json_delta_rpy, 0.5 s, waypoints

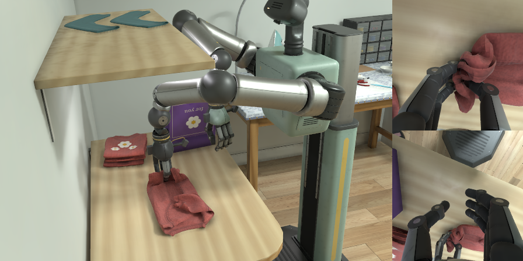R 332 -26 98, 0 0 -100, -41 91 -1, 30, tips 0 -25 145, 23 23 147, 0 23 146, -23 22 147. L 545 11 20, 0 -2 -100, -5 100 -2, 1, tips 0 11 144, 23 9 142, 0 -8 147, -23 5 144. Base. Camera 708 1235 750, -21 -89 -41, -97 25 -5

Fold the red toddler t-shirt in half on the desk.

{"right": {"position": {"x": 0.3, "y": -0.3, "z": -0.1}, "thumb": {"thumb_x": 0.0, "thumb_y": 0.1, "thumb_z": 0.1}, "index": {"index_x": 0.0, "index_y": 0.1, "index_z": -0.1}, "middle": {"middle_x": 0.0, "middle_y": 0.5, "middle_z": 0.1}, "ring": {"ring_x": 0.0, "ring_y": -0.5, "ring_z": -0.5}}, "left": {"position": {"x": -0.7, "y": 1.5, "z": 23.6}, "rotation": {"roll": -0.7, "pitch": 0.1, "yaw": -0.1}, "thumb": {"thumb_x": 0.0, "thumb_y": -21.1, "thumb_z": -11.2}, "index": {"index_x": 0.0, "index_y": 1.6, "index_z": -1.0}, "middle": {"middle_x": 0.0, "middle_y": 13.7, "middle_z": -5.6}, "ring": {"ring_x": 0.0, "ring_y": 6.3, "ring_z": -2.9}}}
